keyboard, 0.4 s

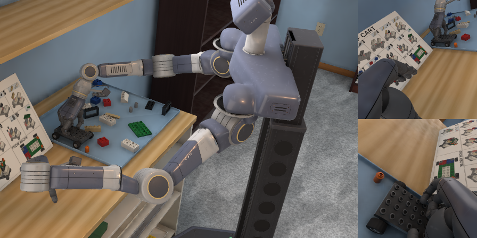R -282 1064 1524, 0 100 0, -46 0 -89, 30, tips 15 15 108, 16 78 108, 6 44 69, -10 40 61, -21 40 55. L -267 928 1068, 13 94 33, 45 24 -86, 96, tips 15 12 123, 21 -106 124, 4 -106 125, -13 -107 122, -28 -104 102. Base. Camera 1098, 6 53 84, 99 -11 0

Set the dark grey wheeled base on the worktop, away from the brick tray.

R> a1 r12 w1 x16 middle 0 0 -3 ring 0 1 -4 little -1 1 -3
